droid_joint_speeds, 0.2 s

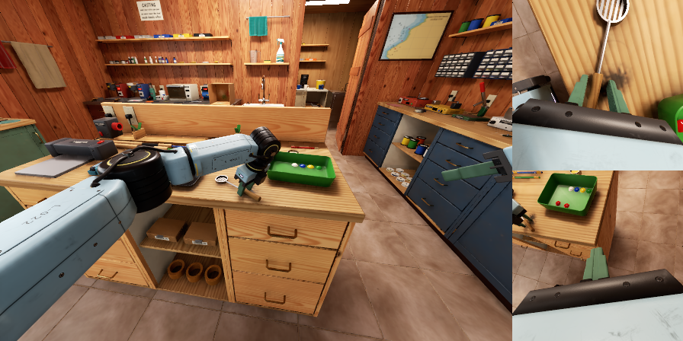R joints 50 69 -16 121 -98 84 18, 452 -333 201, 66 28 -70, 39 -92 -1, 0. L joints 87 10 -86 61 -115 99 107, 591 123 15, 18 33 -93, 85 -53 -2, 36. Torso joints 202. Camera 110 13 379, 86 12 -50, 14 -99 0

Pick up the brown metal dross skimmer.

[0.00, 0.00, 0.00, 0.00, 0.00, 0.00, 0.00, 1.00, 0.00, 0.00, 0.00, 0.01, 0.00, 0.00, 0.01, 1.00, 0.000]
